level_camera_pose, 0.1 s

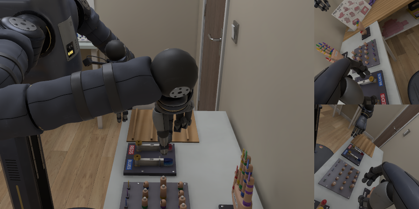R 17 366 550, 0 100 0, 6 0 100, 30, tips 15 25 124, 24 69 126, 6 70 126, -10 40 66, -22 39 59. L -127 524 965, -1 100 0, -30 0 95, 50, tips 15 -15 125, 24 -79 125, 6 -80 126, -10 -40 66, -22 -39 59. Camera 699, 0 45 89, 100 0 0
R504592388500600500506500600030t500500500i500500500m500500500r500500500l500500500 L468631491499600500470500595050t500500500i500500500m500500500r500500500l500500500

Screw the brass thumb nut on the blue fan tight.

done
